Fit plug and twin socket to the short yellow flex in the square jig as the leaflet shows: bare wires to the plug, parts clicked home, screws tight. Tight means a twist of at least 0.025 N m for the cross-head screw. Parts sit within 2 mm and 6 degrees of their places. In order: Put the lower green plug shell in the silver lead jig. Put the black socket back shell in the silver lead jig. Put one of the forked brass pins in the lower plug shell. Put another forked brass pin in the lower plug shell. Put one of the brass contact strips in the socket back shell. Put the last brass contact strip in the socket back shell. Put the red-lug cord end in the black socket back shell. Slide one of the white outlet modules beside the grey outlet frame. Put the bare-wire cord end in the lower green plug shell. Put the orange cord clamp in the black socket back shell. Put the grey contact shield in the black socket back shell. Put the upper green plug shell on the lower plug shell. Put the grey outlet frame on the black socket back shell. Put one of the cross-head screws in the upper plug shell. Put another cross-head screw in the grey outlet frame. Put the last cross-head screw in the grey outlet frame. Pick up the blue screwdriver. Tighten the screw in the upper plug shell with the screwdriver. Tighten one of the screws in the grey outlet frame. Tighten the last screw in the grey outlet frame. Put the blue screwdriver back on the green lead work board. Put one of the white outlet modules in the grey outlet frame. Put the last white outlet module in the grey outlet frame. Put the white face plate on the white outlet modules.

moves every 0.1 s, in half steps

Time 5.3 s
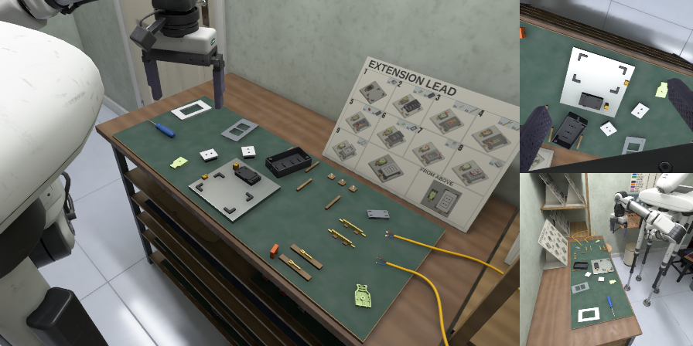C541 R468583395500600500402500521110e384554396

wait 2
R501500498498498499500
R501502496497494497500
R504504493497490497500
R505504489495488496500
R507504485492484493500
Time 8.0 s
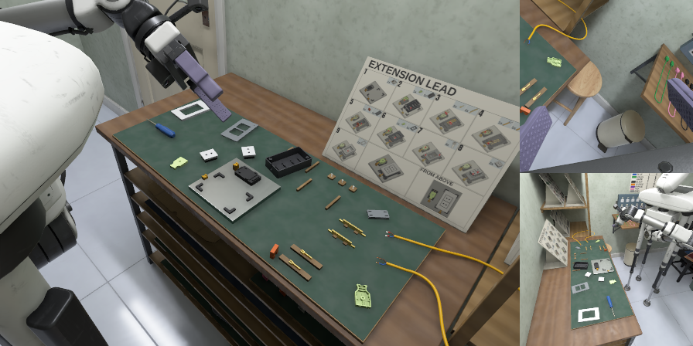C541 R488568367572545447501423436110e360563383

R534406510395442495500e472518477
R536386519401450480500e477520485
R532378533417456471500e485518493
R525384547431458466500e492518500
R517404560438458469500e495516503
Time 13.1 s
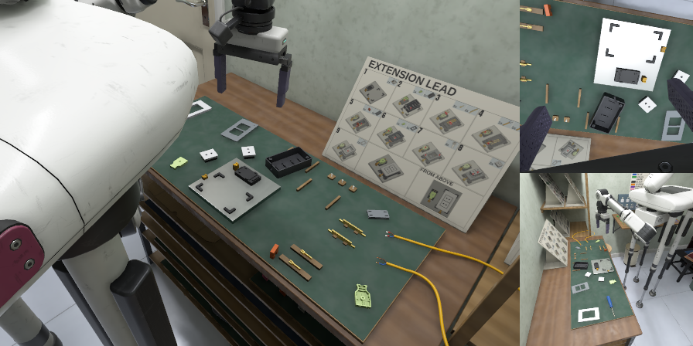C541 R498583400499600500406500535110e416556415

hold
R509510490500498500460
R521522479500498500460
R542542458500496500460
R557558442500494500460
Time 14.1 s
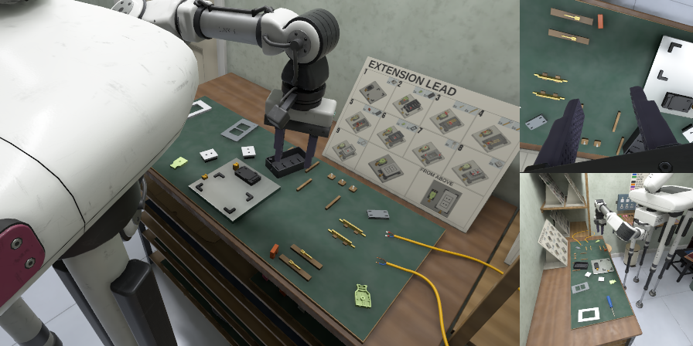C541 R521606377499600500404499526045e445560422

R578576423501492498500e623536502
R578578423499492498500e617522487
R578576423499490498500
R578576423501490498500
R577576425501492498500
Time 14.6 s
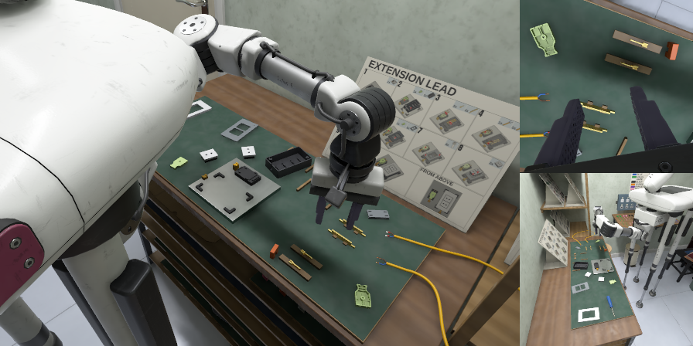C541 R541626356499600500402499518045e476566418

R575574427499492498500
R569570431499492498500
R556564446501494498500e572526461
R540558464501496498500e548520473
R520544483
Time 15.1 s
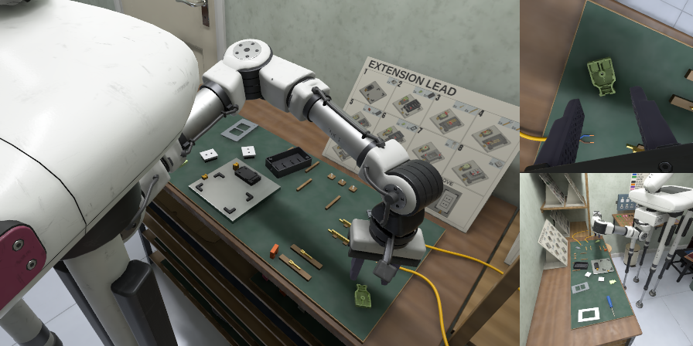C541 R556644341499600500401499513045e498573408

R508532494
R502516501
R502506501
hold
R500500500
R498502499
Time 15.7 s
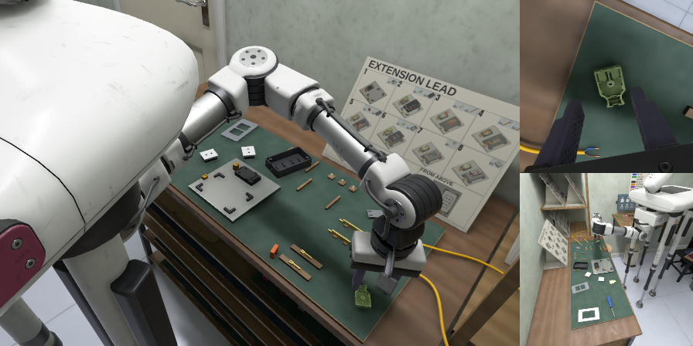C541 R557648340500600500401500513045e499575407

R496510499
R494520500
R494532500
R496538501
R498534501
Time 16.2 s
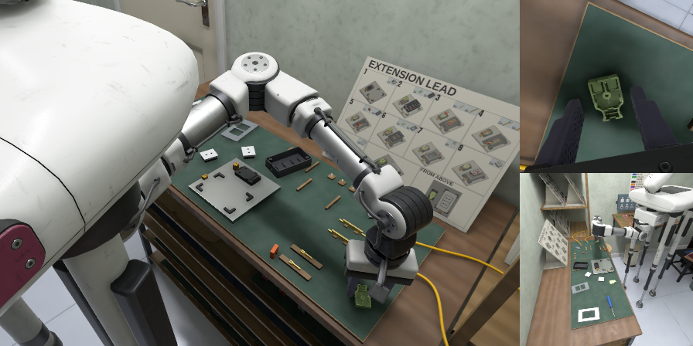C541 R556655340499600500401499513045e500579408

R500524500
R500514500
hold
hold
hold
R500498500501500498460
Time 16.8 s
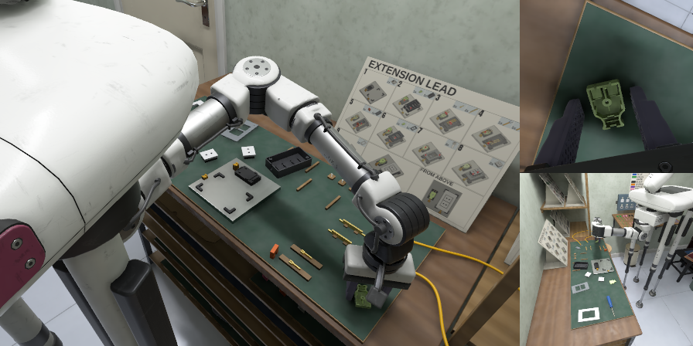C541 R556658340500600500401500513045e500581408

R500498500501500498460
R500500500500500500460
R500500500500500500460
hold
hold
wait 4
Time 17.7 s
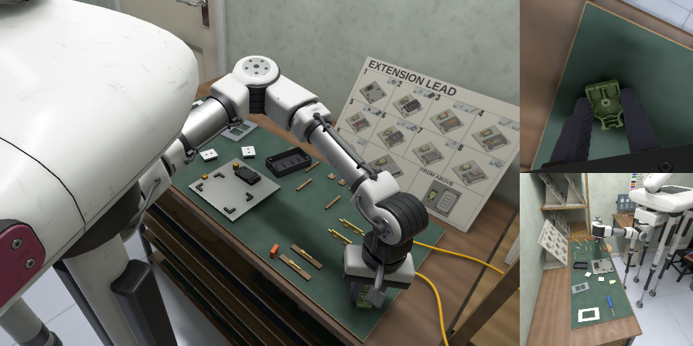C541 R556658340500600500401500513028e500580408

R500484500e496486501
R500466500e494478500
R498448501e489472501
R494442506e485470502
R481446528499492502500e463470518
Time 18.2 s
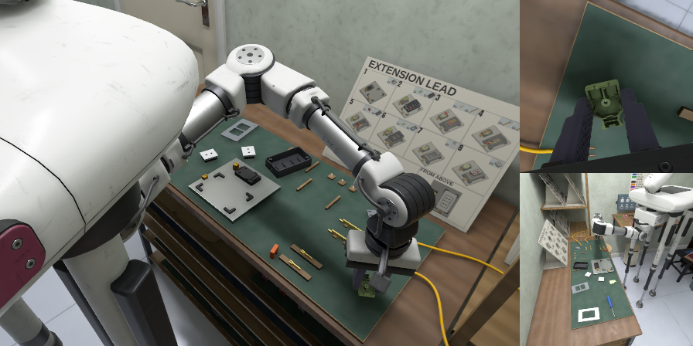C541 R555647341501600500401501512028e498575408

R464458550499482502500e442474533
R443478577500474500500e412478548
R429494595500468500500e391486555
R422500606500466500500e375492554
R419500607499464502500e370494544
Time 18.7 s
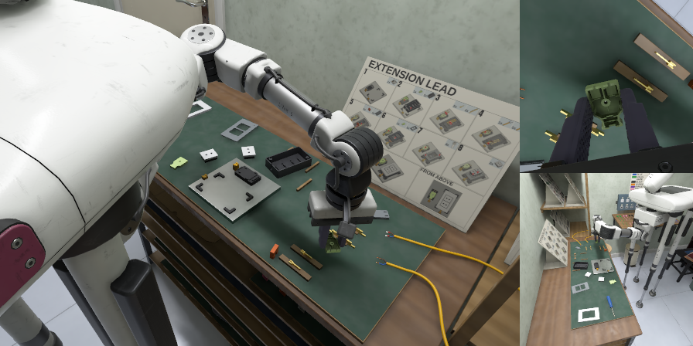C541 R539642364501600500401501487028e474570420

R419502607499464502500e369494531
R422500606502464501500
R422500606502464501500
R422500606500466500500
R422502606499466502500e375502493
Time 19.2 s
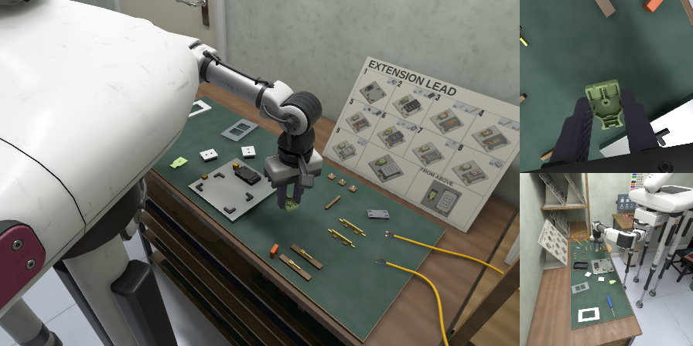C541 R519643391501600500410501456028e439570426

R422500606499464502500e384498483
R422500604501464502500e392498477
R425500601502466501500e401504474
R436500587502472501500e424504475
R449502572500476500500e444502479
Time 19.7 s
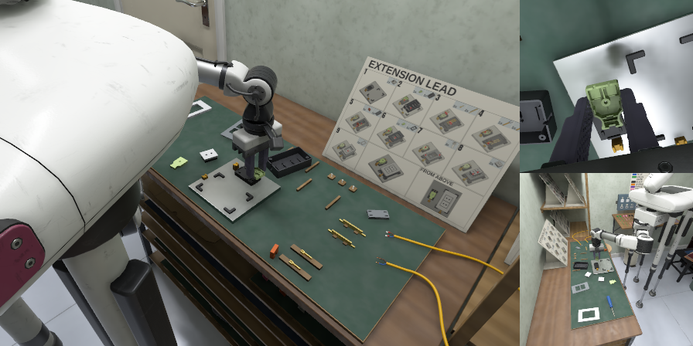C541 R500643417500600500427500432028e413571421

R463510552500482500500
R474518538500488500500
R485522521502494501500
R493524508
R498516501
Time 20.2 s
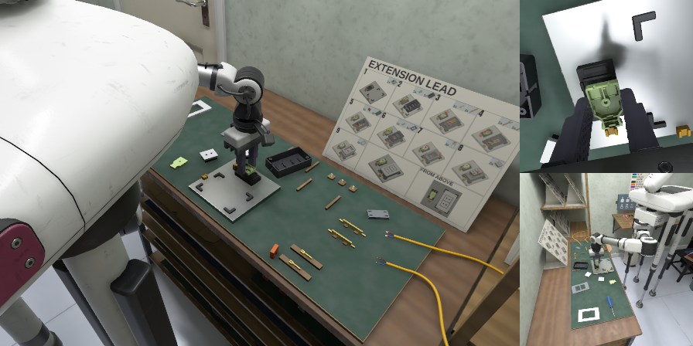C541 R495647424500600500432500427028e407573419

hold
hold
hold
R503506505
R504514507
R502516507
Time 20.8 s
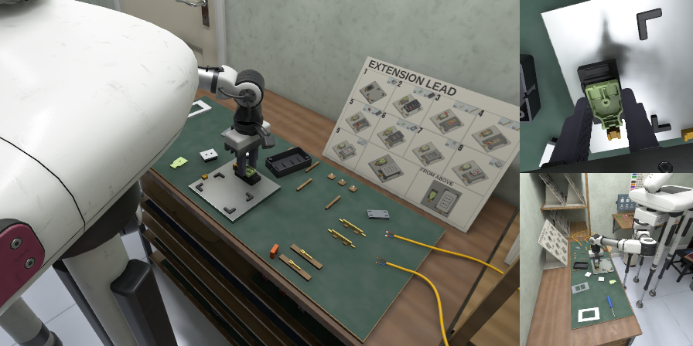C541 R496650425500600500432500427028e407574420

R501514504
R501508502
hold
hold
R500508500
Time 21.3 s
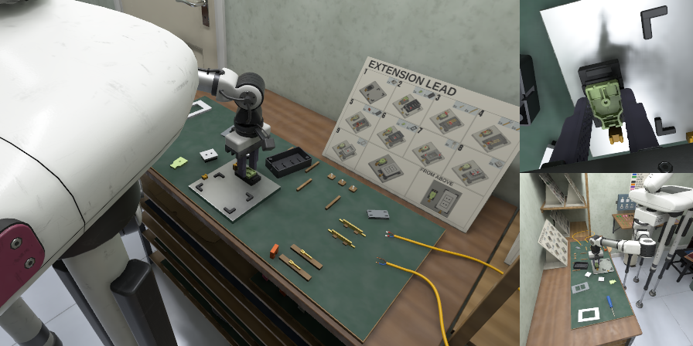C541 R496651425500600500432500427028e407576420

R500514500
R500518500
R500522500
R500522500
hold
R500516500
